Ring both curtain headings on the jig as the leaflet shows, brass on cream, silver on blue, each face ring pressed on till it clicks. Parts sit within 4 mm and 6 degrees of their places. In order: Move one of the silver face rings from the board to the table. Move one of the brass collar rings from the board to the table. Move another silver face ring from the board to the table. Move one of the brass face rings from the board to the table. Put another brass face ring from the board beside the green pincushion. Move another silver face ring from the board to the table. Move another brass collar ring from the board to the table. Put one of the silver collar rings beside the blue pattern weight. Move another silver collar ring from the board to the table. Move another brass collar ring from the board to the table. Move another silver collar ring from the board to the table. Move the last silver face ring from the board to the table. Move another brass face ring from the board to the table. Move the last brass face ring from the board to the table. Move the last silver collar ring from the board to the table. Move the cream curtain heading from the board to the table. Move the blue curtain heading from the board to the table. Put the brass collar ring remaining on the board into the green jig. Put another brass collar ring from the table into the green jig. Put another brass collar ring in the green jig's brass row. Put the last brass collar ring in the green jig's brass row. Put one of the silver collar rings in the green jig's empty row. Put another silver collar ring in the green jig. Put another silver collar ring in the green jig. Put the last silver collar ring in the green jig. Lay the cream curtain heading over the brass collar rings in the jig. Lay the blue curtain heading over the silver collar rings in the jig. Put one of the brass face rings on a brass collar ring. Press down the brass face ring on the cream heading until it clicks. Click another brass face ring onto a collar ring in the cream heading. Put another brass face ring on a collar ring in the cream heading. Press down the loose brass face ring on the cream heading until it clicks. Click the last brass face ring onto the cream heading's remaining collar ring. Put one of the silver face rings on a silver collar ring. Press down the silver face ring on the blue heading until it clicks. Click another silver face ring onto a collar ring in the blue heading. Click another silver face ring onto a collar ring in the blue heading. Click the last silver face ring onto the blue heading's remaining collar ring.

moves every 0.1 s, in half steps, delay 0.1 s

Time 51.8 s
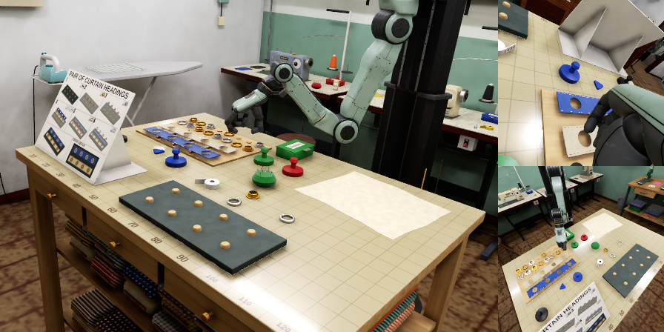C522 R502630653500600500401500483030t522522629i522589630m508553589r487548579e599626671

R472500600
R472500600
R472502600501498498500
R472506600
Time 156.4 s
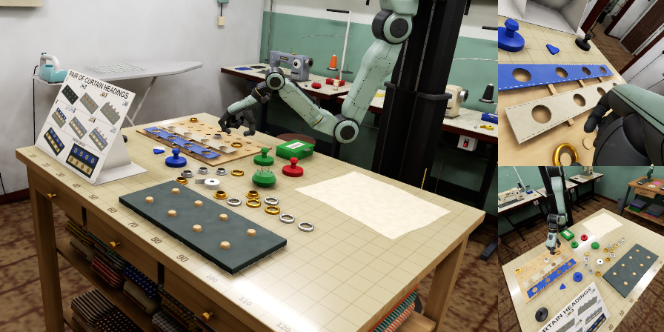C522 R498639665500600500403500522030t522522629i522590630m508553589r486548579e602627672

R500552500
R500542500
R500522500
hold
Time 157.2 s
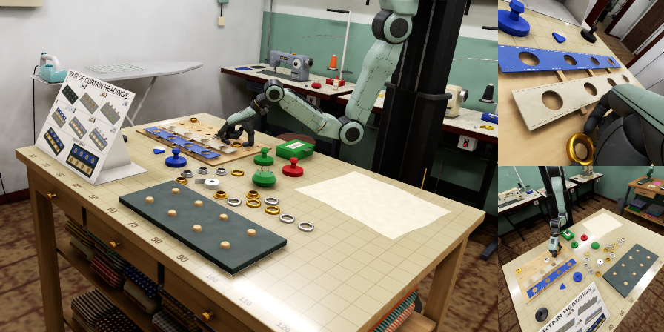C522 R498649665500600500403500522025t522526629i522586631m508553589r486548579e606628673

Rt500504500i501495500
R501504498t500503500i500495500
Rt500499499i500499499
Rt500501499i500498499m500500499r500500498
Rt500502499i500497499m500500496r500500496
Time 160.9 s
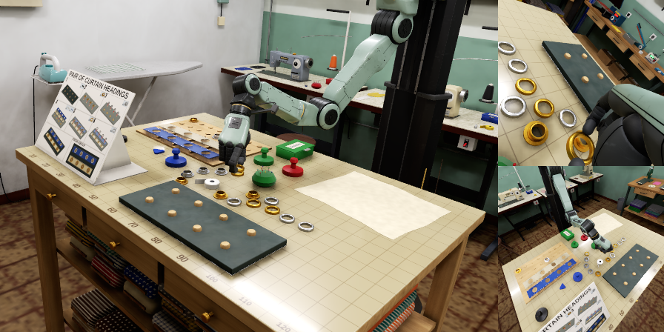C522 R500639566501600501475501403022t523528629i523584630m508554578r486550569e572604640

R500568500499500502500
R500556500499500502500
R500544500
R500528500
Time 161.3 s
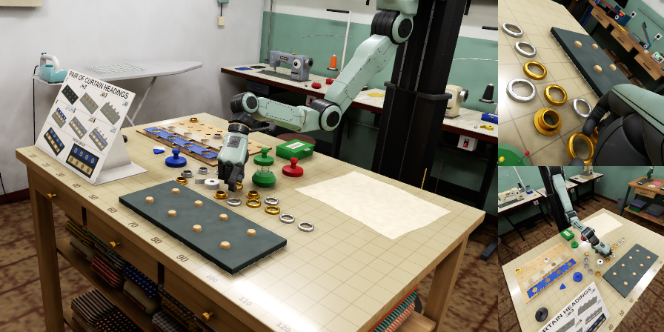C522 R500651566500600501475501403022t523528629i523584630m508554578r486550569e574606641

R499512502
hold
hold
hold
R500500500t499501500i500498500
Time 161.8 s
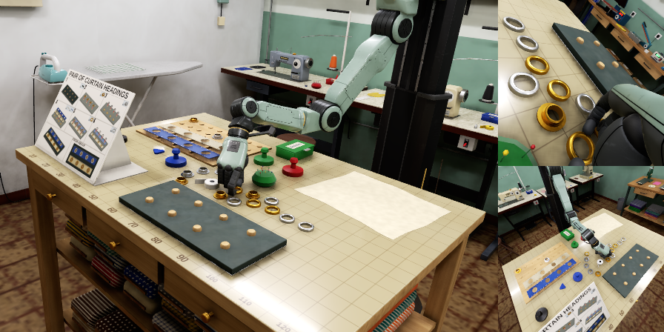C522 R500651566500600500475500403022t523528629i523585630m508554578r486550569e575607641

Rt499500500i500499500
R500498500t500499500i500501500
hold
R500498500t500498500i500502500
R500490500t500498500
R500458500t500496500i500504500m500500502r500500502
R500426503i499503500m500499506r500499506
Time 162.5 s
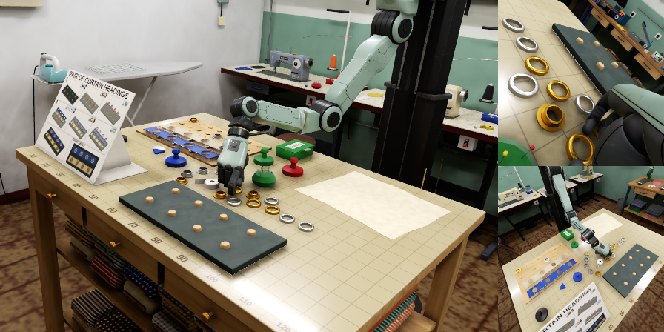C522 R500647566500600500475500403027t523525629i523587630m508554578r486550570e574606641

R496412522500508500500t499498500m500500507r500499507
R491416546500516500500m500500507r500499506
R486446574501526498500m500500505r500499504
R482478596501534498500m500499504r500500503
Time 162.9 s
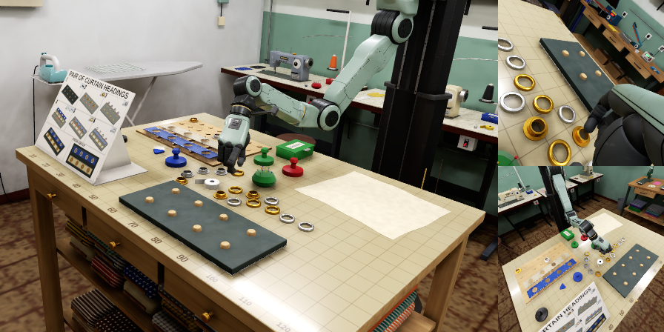C522 R499631573499600500467499406030t522523629i522589630m508553586r486549577e574607644

R480496606501536498500
R481500607501538498500
R481502607501538498500
R481502607501538498500
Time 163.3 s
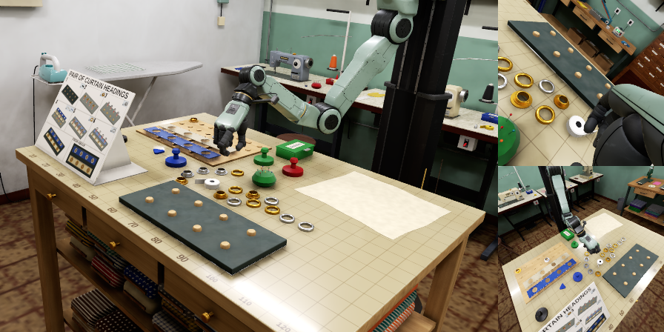C522 R494629599500600499439499421029t522523629i522589630m508552589r486549579e578614655

R480502609503538500500
R478502608503538500500
R480502609501538498500
R481502607501538498500
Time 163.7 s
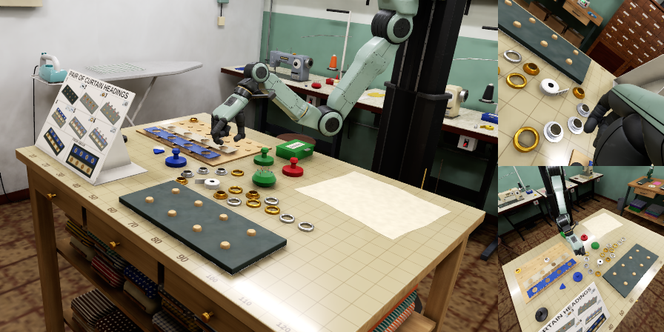C522 R490629620500600499421500439029t522523629i522589630m508552589r486549579e582618663

R481502607502538501500
R481500607502538501500
R480500606503538500500
R480500606503538500500
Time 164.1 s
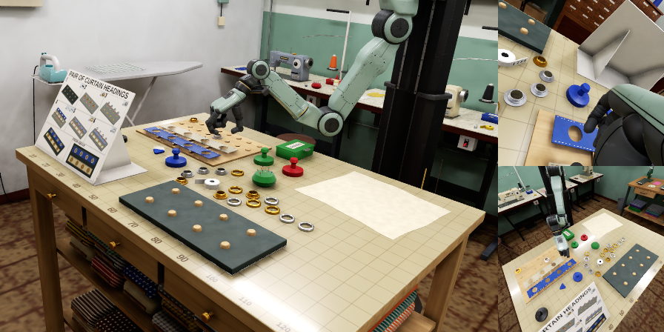C522 R485629647500600499405500468029t522523629i522589630m508552589r486549579e584619670

R481504607503538500500
R481508607503538500500
R481518605502538501500
R480530599502536501500
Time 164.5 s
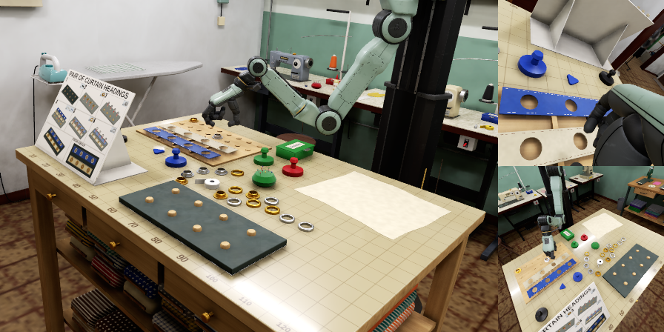C522 R481631670500600500400500497029t522523629i522589630m508552589r486549579e584620676

R484538583502530501500
R489536563502522501500
R495522534503512500500
R500508510
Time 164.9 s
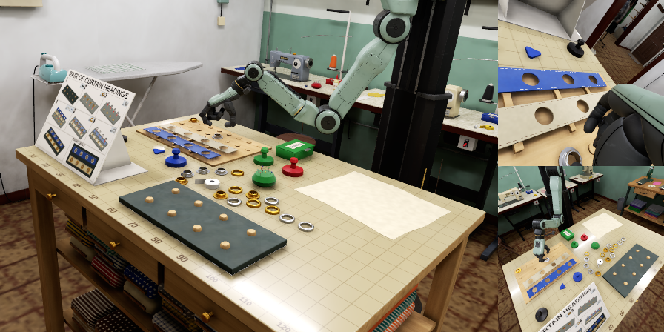C522 R479638684500600500401500513029t522523629i522589630m508552589r486549579e585620680

hold
hold
R498526499
R498552499
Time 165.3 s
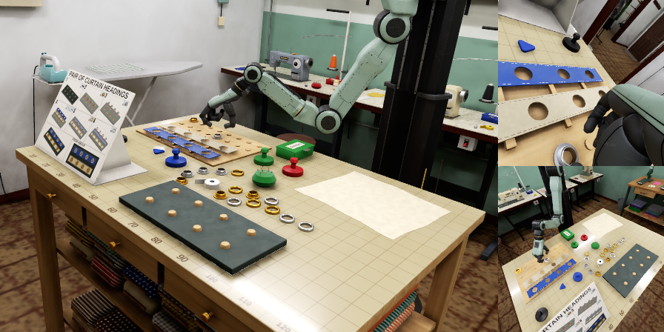C522 R479639685500600501401500514029t522523629i522589630m508552589r486549579e586621679

R500554497497500500500
R501540498
R502522501
R500506500502500501500
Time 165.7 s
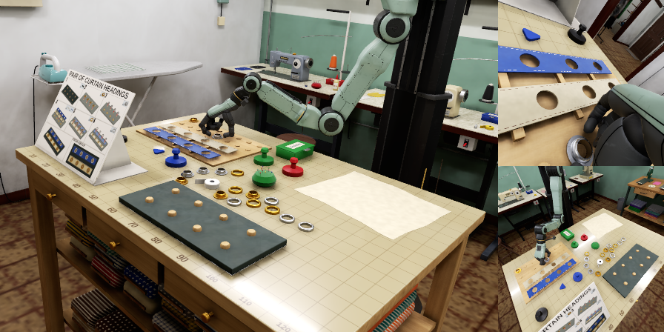C522 R478649684500600500401500514029t522523629i522589630m508552589r486549579e590622679

hold
Ri500501501
Rt500501500i500499501
Rt501505500i501496501
Ri501495500
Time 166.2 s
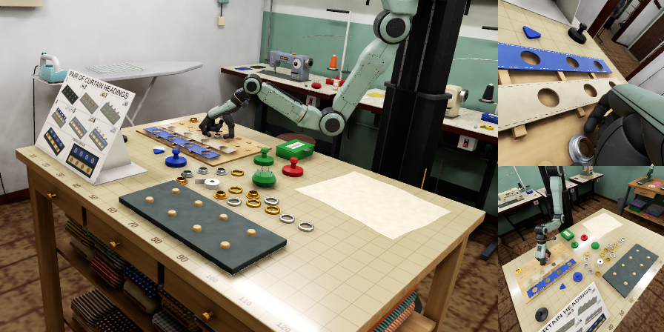C522 R478649684499600500401499514028t522523629i522589630m508552589r486549579e590622679

R500502500i500495500
Rt500503500i500495500
Rt500503500i500496500
Rt500500499i500499500
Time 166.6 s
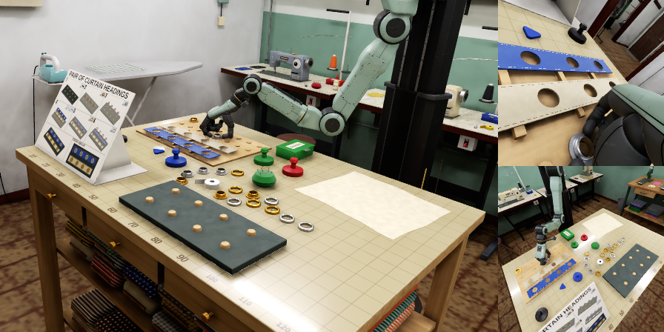C522 R478649684499600500401499514022t522527629i522584631m508552589r486549579e590622679

Rt500502499i501497499m500500497r500500498
Rt500503499i501496499m500500496r500500496
Rt500504499i501495499
Rt500504499m500500496r500500497
Rm500500496r500500497
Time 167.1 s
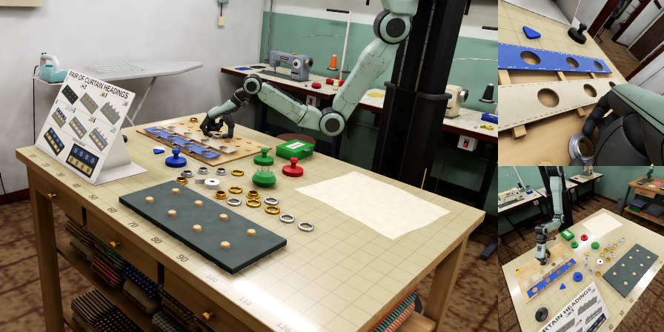C522 R478649684499600500401499514022t523527629i523584630m508552584r486549575e590622679

Rm500500496r500501497
R500496500m500500496r500501497
R500466500m500500496r500501497
R501430496
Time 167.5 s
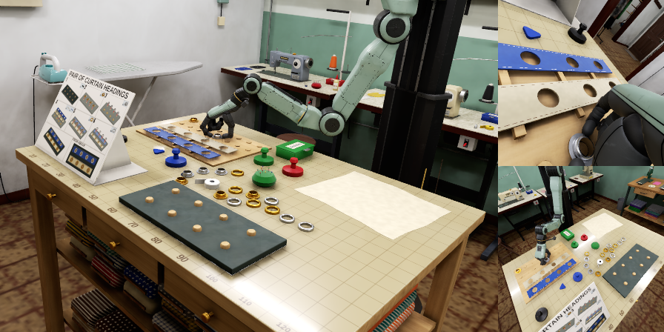C522 R479646684500600500401500514022t523527629i523584631m508552579r486550571e589622679

R502412477m500501497r500501497
R506418455
R507446426
R512478402500498497500
